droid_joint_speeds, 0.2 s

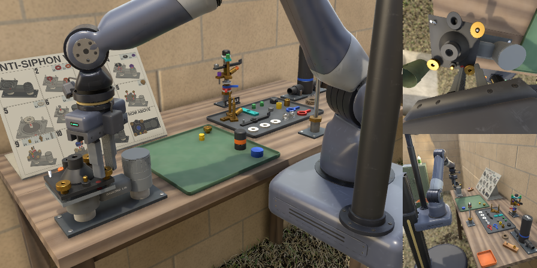R joints -64 42 70 -1 68 39, 289 473 119, 1 0 -100, 44 -90 1, 24. Torso joints 502. Base. Camera -346 723 443, 74 -56 -37, -62 -79 -4

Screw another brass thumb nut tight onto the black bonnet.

[0.01, 0.02, -0.03, 0.02, 0.04, 1.76, 0.87, 0.000, 0.000, 0.000, 0.00]
